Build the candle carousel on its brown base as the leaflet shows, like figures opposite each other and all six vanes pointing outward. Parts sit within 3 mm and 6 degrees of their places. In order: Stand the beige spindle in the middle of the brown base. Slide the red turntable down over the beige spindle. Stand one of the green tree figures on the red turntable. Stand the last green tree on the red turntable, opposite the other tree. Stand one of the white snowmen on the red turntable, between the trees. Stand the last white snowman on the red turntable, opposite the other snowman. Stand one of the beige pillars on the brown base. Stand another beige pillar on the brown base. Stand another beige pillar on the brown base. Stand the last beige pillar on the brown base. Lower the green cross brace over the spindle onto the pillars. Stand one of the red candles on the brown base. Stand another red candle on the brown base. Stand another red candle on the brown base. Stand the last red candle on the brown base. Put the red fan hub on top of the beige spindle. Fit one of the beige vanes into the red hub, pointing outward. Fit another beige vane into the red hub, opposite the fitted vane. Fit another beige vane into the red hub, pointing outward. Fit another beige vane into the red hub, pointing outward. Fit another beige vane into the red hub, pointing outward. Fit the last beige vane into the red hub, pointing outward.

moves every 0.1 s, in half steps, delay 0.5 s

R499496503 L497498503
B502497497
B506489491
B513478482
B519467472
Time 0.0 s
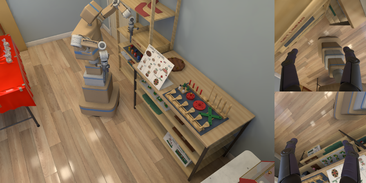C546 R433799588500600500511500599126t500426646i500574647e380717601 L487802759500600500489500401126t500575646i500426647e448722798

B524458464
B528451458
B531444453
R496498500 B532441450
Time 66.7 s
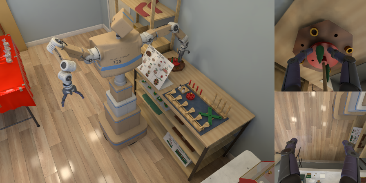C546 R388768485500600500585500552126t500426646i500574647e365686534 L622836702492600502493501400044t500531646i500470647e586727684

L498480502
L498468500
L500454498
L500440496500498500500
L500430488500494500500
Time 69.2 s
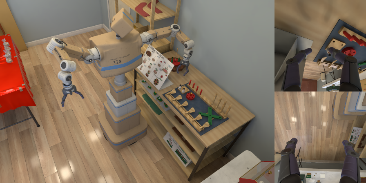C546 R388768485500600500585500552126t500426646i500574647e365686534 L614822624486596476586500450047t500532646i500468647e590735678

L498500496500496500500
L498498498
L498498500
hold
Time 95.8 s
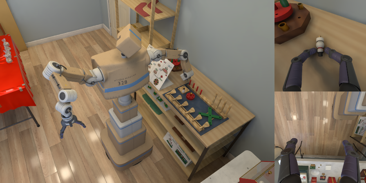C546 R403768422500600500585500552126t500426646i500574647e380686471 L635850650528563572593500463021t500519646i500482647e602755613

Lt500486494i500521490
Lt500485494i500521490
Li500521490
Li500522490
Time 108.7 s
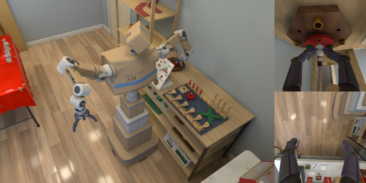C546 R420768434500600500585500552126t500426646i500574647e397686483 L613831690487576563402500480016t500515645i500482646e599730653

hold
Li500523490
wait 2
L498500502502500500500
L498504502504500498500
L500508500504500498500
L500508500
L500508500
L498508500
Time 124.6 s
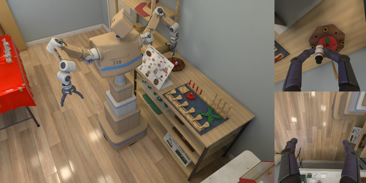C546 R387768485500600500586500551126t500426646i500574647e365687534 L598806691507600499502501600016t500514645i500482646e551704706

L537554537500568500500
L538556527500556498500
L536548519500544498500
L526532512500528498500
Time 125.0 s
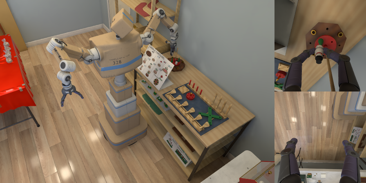C546 R387768485500600500586500551126t500426646i500574647e365687534 L600814701505600494552502586016t500514645i500482646e554707706

L514516506500514498500
L504506502
L500502500500502498500
hold
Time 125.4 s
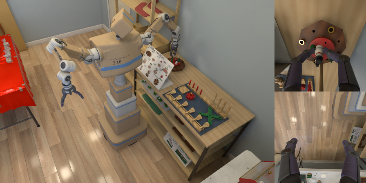C546 R387768485500600500586500552126t500426646i500574647e365687534 L607825709502600492584503554016t500514645i500482646e566716702

hold
hold
hold
hold
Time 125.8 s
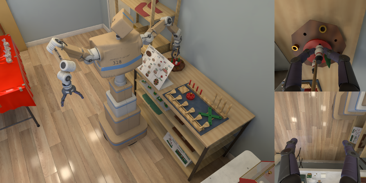C546 R387768485500600500586500551126t500426646i500574647e365687534 L611831710501600491591503541016t500514645i500482646e571721700

hold
hold
hold
hold
L496496502
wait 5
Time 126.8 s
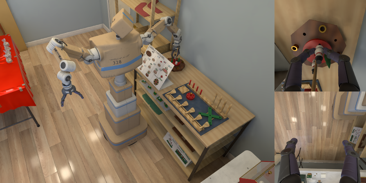C546 R387768485500600500586500551126t500426646i500574647e365687534 L611831710502600491591502541016t500514645i500482646e571721700

hold
L498500502
L500502502
L500506502
L498508502
L498508502
L498506502
L498506500
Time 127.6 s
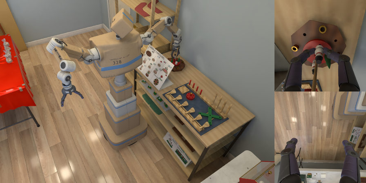C546 R387768485500600500586500551126t500426646i500574647e365687534 L611831711502600491591502541016t500514645i500482646e570721700

L498508500
L498508500
L498508500
hold
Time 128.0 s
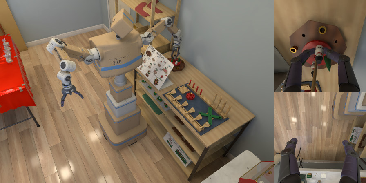C546 R387768485500600500586500551126t500426646i500574647e365687534 L611833711502600491591502541016t500514645i500482646e571723700

L498500502
hold
L498498500
hold
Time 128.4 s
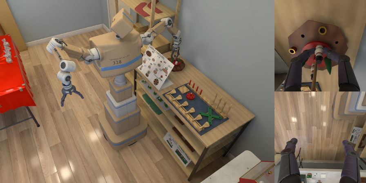C546 R387768485500600500586500551126t500426646i500574647e365687534 L611835711502600491591502541016t500514645i500482646e572724700

Lt500493497i500512496
Lt500499500i500501500
Lt500502500i500498500
Lt500504500i500496500
Lt500513500i500490500
Lt500518500i500485500
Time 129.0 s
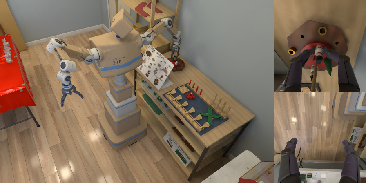C546 R387768485500600500586500551126t500426646i500574647e365687534 L611836711502600491591502541016t500514645i500482646e572725700

Lt500513500i500490500
Lt500506500i500496500
hold
hold
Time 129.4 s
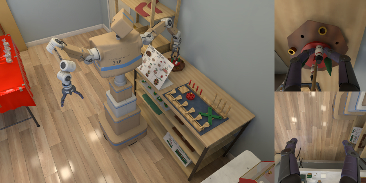C546 R387768485500600500586500551126t500426646i500574647e365687534 L611836711502600491591502541021t500517646i500479646e572725699

L498494502
L498490502
L498480502
L496468502
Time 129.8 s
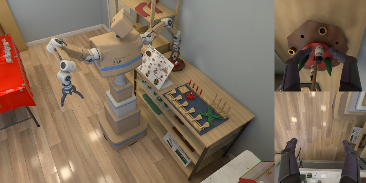C546 R387768485500600500586500551126t500426646i500574647e365687534 L611836711502600491591502541049t500533646i500468646e572725699

L496454504
L496438504
L498420504
L498404502
L498388502
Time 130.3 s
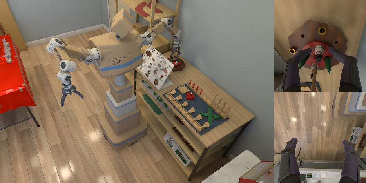C546 R387768485500600500586500551126t500426646i500574647e365687534 L611834711502600491591502541049t500533646i500468646e572724700

L498380500
L498378500
L498392500
L498412502
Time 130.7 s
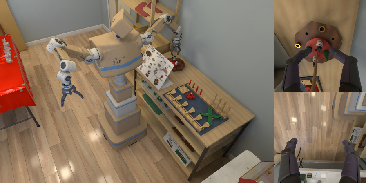C546 R387768485500600500586500551126t500426646i500574647e365687534 L611820712502600491591502541049t500533646i500468646e568715700

L498440500
L498464500
hold
hold
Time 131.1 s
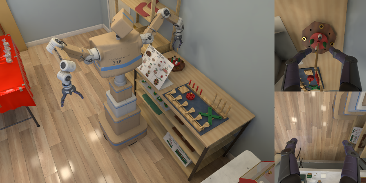C546 R387768485500600500586500551126t500426646i500574647e365686534 L611797712502600492591501541049t500533646i500468646e562700697

hold
hold
B502500500
B509500500
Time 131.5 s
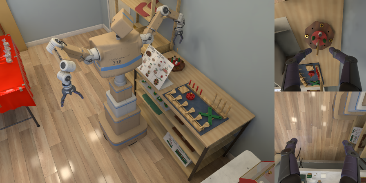C546 R387768485500600500586500551126t500426646i500574647e365687534 L611786711502600491591502541049t500533646i500468646e560693693

B519500500
B529500500
B538500500
B545500499
B548500499
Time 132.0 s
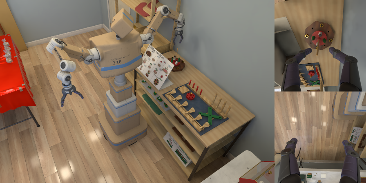C546 R387768485500600500586500551126t500426646i500574647e365687534 L611786711502600491591502541049t500533646i500468646e560693693

B550500500
B549499500
B545499500
B538500499
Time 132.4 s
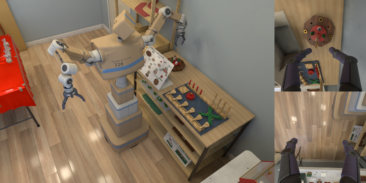C546 R393768476500600500586500551126t500426646i500574647e371687524 L616786702502600491591502541049t500533646i500468646e566693684

B530500499
L496498508500500500500 B521500500
hold
hold
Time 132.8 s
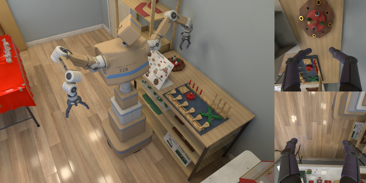C546 R403768458500600500586500551126t500426646i500574647e381687508 L627786685502600491591502541049t500533646i500468646e576693667

hold
hold
hold
hold
